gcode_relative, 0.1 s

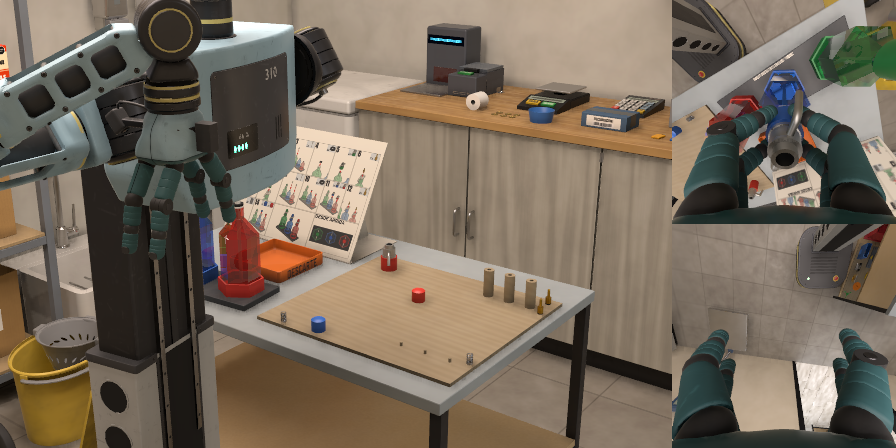R 239 -340 485, 0 0 -100, 0 100 0, 112, tips 19 -66 131, 19 66 131, -19 66 131, -19 -66 131. L -363 452 220, 0 0 -100, -80 60 0, 9, tips 21 11 130, 19 -14 130, -19 -12 130, -19 14 130. Base. Camera 880 -1137 839, -46 82 -33, 88 48 -1

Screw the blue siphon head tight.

T2 G91 G1 X0.0 Y0.0 Z0.0 A0.0 B0.0 C0.0 S12.8
T2 M100 (thumb) -0.2 2.7 0.6
T2 M100 (index) 0.0 -3.2 0.6
T2 M100 (middle) 0.0 -2.9 0.6
T2 M100 (ring) 0.0 3.5 0.6
